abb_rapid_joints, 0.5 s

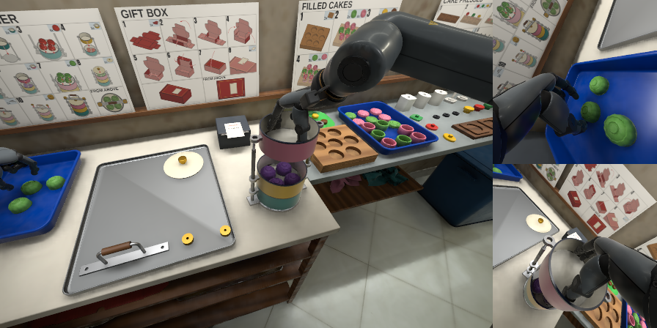R joints 77 88 -58 113 -88 64 -156, 517 -157 222, 0 0 -100, 92 40 0, 91, tips 18 -3 125, 29 106 123, 6 103 126, -13 40 67. L joints 52 86 -62 67 114 -39 -46, 632 603 55, 15 21 -97, -91 42 -5, 30, tips 17 -14 123, 26 -78 125, 6 -43 75, -13 -40 66. Torso joints 572. Base. Head -7 43. Camera 132 -10 511, 72 -9 -69, -12 -99 0
T_ROB_R: MoveAbsJ [76.6,87.9,-57.8,113.3,-87.9,63.6,-156.1], vmax, fine, tool0;
T_ROB_R: g_MoveTo 90.8;
T_ROB_R: Set_thumb [18.5,-2.7,124.8];
T_ROB_R: Set_index [29.1,106.2,123.4];
T_ROB_R: Set_middle [5.6,102.9,126.2];
T_ROB_R: Set_ring [-13.1,40.4,66.5];
T_ROB_L: MoveAbsJ [52.1,86.3,-62.0,67.3,114.5,-39.3,-45.6], vmax, fine, tool0;
T_ROB_L: g_MoveTo 29.8;
T_ROB_L: Set_thumb [16.6,-14.3,123.4];
T_ROB_L: Set_index [26.4,-78.0,124.7];
T_ROB_L: Set_middle [5.6,-43.3,74.5];
T_ROB_L: Set_ring [-13.1,-40.3,66.5];
Set_torso [572.0];
Set_base [0.0,0.0,0.0];
Set_head [-7.0,43.5];

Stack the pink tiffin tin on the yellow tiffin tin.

T_ROB_R: MoveAbsJ [75.4,88.5,-57.7,113.9,-88.2,61.0,-156.8], vmax, fine, tool0;
T_ROB_R: g_MoveTo 96.0;
T_ROB_R: Set_thumb [21.5,-43.5,104.8];
T_ROB_R: Set_index [29.0,106.4,123.7];
T_ROB_R: Set_middle [5.6,136.8,111.1];
T_ROB_R: Set_ring [-13.2,40.4,66.5];
T_ROB_L: MoveAbsJ [52.1,86.3,-62.0,67.4,114.5,-39.3,-45.6], vmax, fine, tool0;
T_ROB_L: g_MoveTo 30.0;
T_ROB_L: Set_thumb [16.7,-14.2,123.4];
T_ROB_L: Set_index [26.3,-78.1,124.7];
T_ROB_L: Set_middle [5.6,-43.3,74.6];
T_ROB_L: Set_ring [-13.1,-40.3,66.6];
